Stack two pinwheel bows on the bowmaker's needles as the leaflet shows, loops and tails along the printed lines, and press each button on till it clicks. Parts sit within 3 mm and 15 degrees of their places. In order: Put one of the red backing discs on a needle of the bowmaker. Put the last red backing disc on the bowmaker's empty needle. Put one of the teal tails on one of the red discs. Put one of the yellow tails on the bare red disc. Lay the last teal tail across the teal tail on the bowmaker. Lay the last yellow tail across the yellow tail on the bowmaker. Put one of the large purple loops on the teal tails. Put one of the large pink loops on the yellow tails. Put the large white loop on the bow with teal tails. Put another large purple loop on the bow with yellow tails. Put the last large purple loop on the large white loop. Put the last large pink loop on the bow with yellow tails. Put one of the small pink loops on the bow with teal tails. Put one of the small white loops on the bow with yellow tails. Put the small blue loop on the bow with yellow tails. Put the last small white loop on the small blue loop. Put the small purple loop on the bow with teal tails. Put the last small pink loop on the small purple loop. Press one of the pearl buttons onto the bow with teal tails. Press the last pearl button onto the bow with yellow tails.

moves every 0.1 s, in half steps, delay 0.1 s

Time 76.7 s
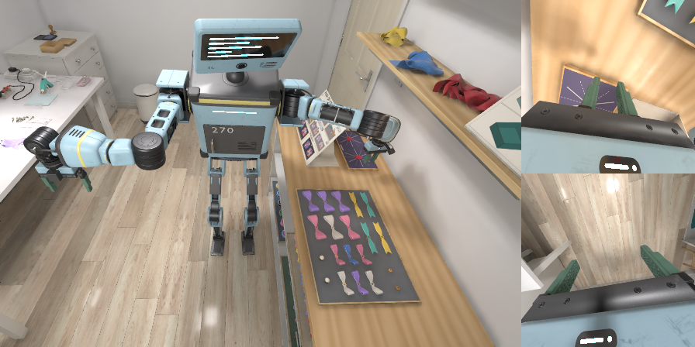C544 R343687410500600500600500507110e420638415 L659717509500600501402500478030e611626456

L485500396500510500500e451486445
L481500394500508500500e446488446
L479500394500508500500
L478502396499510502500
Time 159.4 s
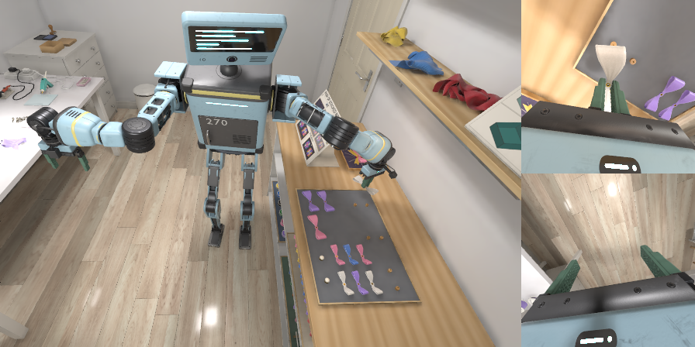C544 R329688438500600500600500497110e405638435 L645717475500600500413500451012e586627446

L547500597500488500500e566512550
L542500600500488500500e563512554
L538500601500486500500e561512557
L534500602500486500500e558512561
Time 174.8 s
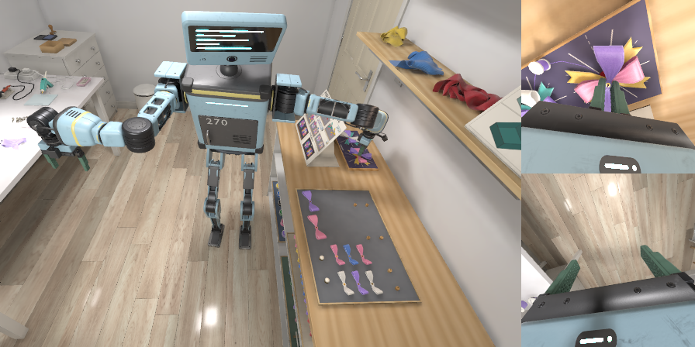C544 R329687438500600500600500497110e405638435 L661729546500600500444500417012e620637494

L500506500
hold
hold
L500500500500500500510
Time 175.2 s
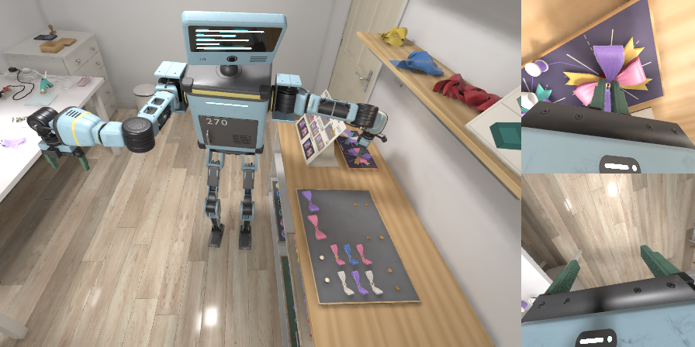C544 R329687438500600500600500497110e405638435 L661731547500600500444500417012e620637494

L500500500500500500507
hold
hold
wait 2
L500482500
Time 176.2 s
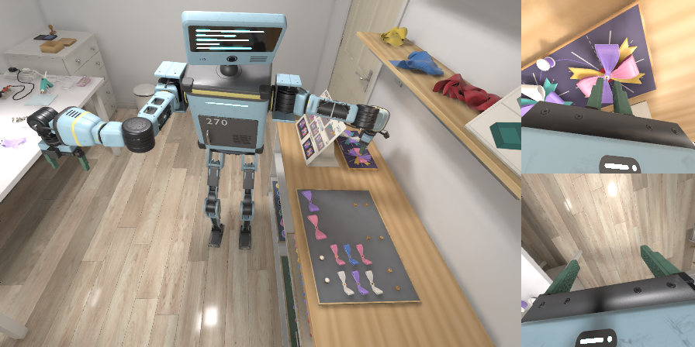C544 R329687438500600500600500497110e405638435 L661722545500600500444500417019e619636490

L497472425500510500500
L495486406502512500500
L491494399502514500500e466482433
L485498396500514502500
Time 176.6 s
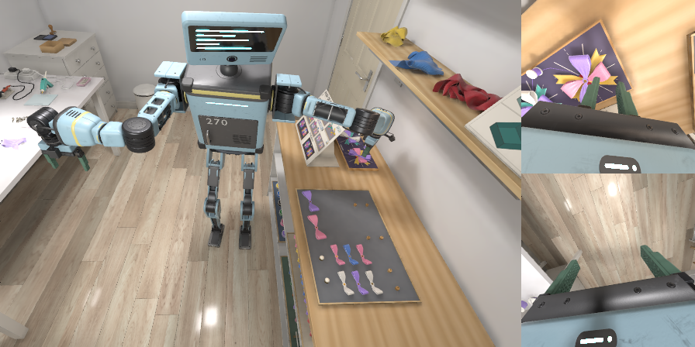C544 R329688438500600500600500497110e405638435 L660717525500600501437501422031e611632473

L481500397500514502500
L475500398500516500500
L468500400500516500500
L459500404500516500500
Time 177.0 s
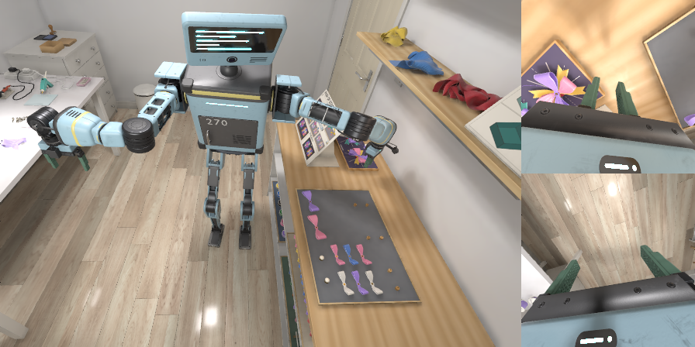C544 R329687438500600500600500497110e405638435 L655717503500600501428500430031e600629458

L452502407500518500500e441482445
L445500411500518502500
L437500418500518502500
L427500424500518500500
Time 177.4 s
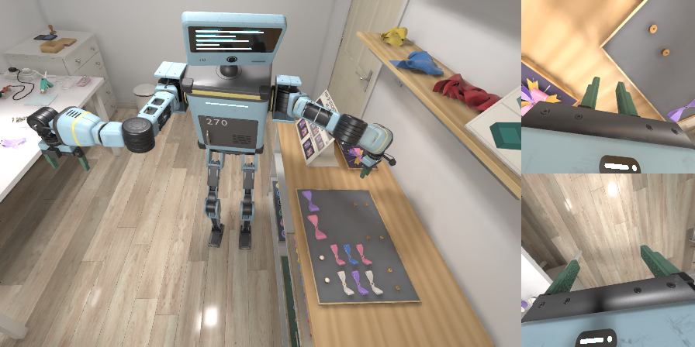C544 R329687438500600500600500497110e405638435 L645717486500600500421500439031e590626449

L422500428500518500500
L416500437500518502500e422472465
L412500445500516500500
L408500454500516500500
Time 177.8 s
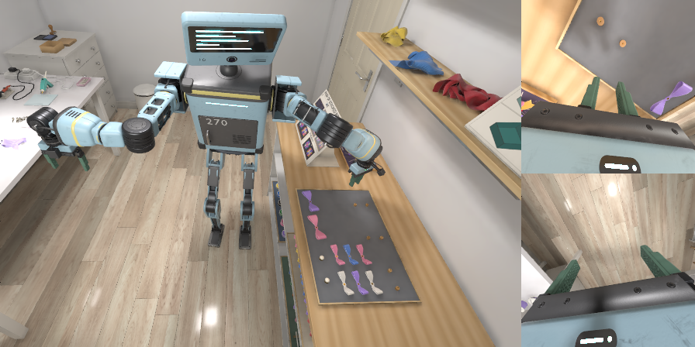C544 R329687438500600500600500497110e405638435 L625717469500600500412501452031e567620438

L403500459500518502500
L401498467500516502500
L400500473500516500500
L398502478500516500500e410478498
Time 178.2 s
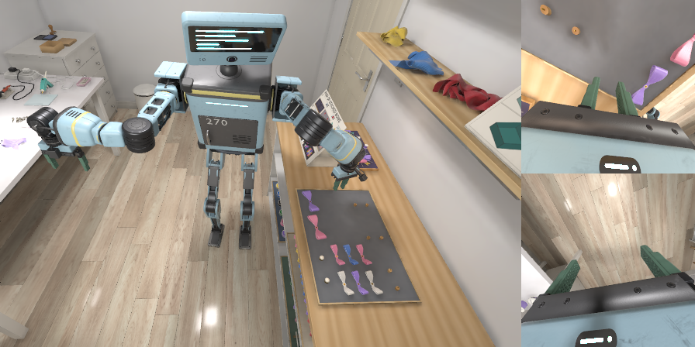C544 R329687438500600500600500497110e405638435 L606717462500600500408500462031e552617434

L397504482500514502500
L404516488500512502500
L415532493502512500500
L443546497502510500500
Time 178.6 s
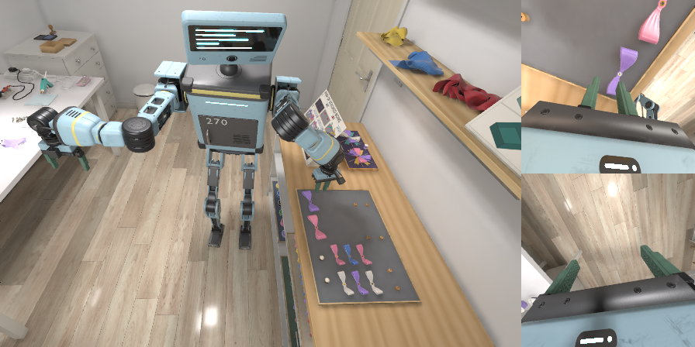C544 R329688438500600500600500497110e405638435 L583720458500600500404500473031e528616434

L469554499500508502500
L488546499
L498530500
hold
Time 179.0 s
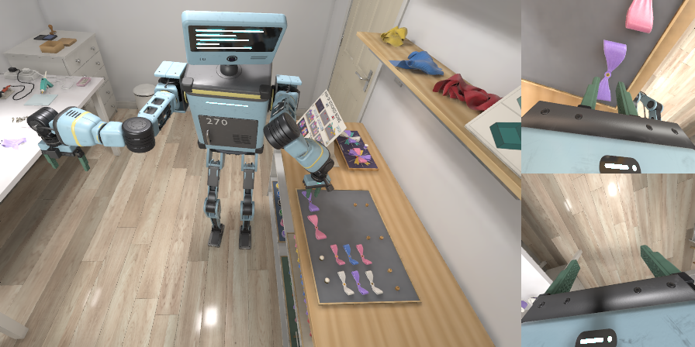C544 R329687438500600500600500497110e405638435 L579730458500600500403500476031e527623433

L500504500
L500500500
hold
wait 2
L500510498
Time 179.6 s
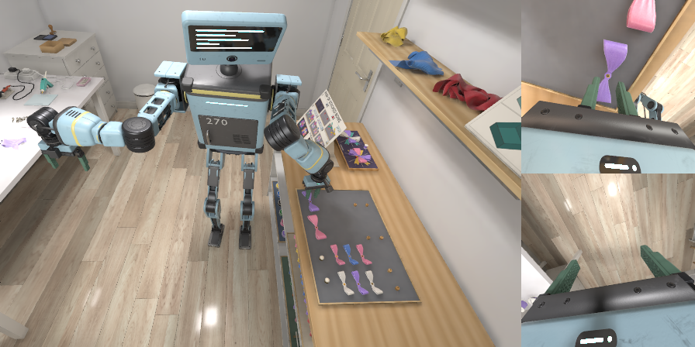C544 R329687438500600500600500497110e405638435 L579730458500600500403500476031e527624433

L501520496
L501528496
L500528498
L500524500
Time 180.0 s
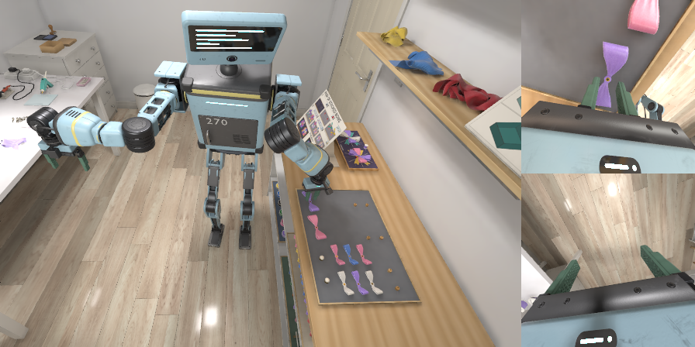C544 R329687438500600500600500497110e405638435 L579735457500600500403500476031e528628432

L500516500
L500508500
L500504500
hold
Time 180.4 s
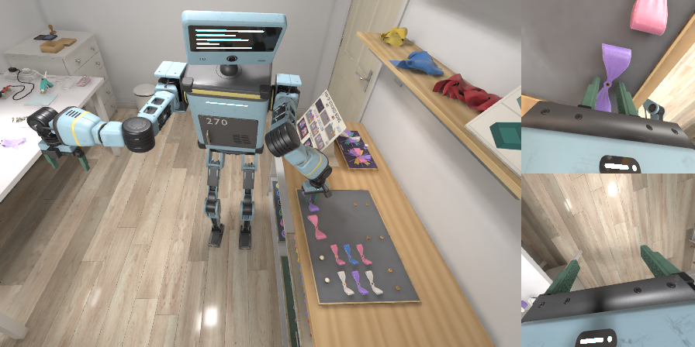C544 R329687438500600500600500497110e405638435 L579738457500600500403500476030e528630432

L500502500500502500470
hold
L500502500500500500500
hold
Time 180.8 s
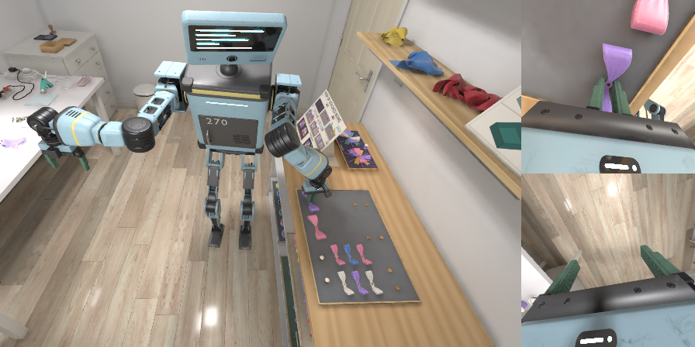C544 R329687438500600500600500497110e405638435 L579738458500600500403500477012e528631432

hold
hold
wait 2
L500484500
L500462500
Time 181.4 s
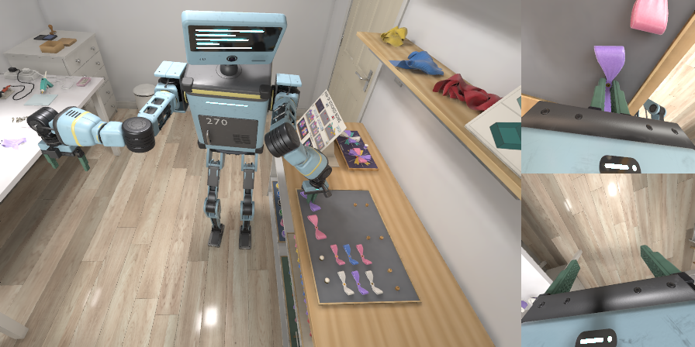C544 R329688438500600500600500497110e405638435 L579738458500600500403500477011e528630432

L504438501500502500500
L512426503500504500500
L533428508500508500500
L556442515502512500500
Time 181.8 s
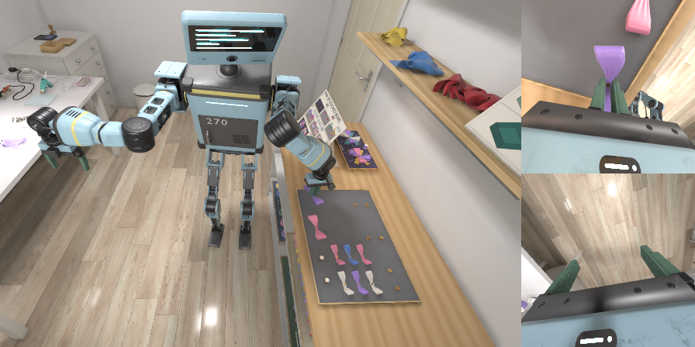C544 R328687438500600500600500497110e405638435 L581724458500600500402500479011e527620433

L577464522502516500500
L592482528500518500500
L599494535500518500500e601514499
L598498537500520500500
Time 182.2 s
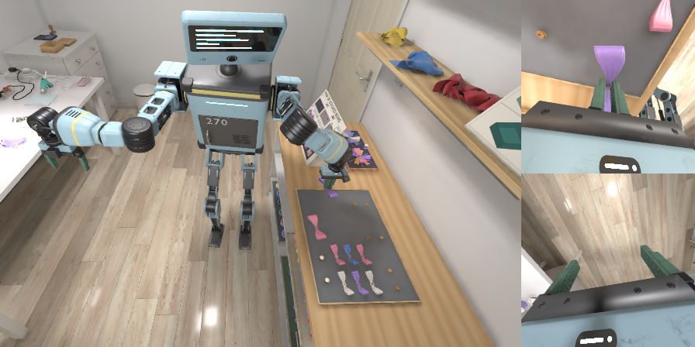C544 R329688438500600500600500497110e405638435 L601717464500600500400500493011e546617433

L595500541498520500500
L594500545498520500500
L591500550500522500500
L588500553500522498500
